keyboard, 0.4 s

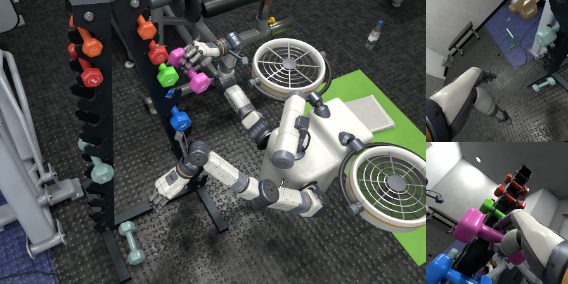R -59 971 964, -70 49 -51, -40 -87 -28, 18, tips 14 25 125, 24 57 125, 6 59 124, -10 43 56, -22 42 51. L -107 1144 569, 0 100 0, 88 0 48, 96, tips 15 12 123, 21 -106 124, 4 -106 125, -13 -107 122, -28 -104 102. Camera 1872, 3 83 56, 100 -3 0

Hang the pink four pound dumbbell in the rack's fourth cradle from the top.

R> a18 f5 s8 k2 e5 x15
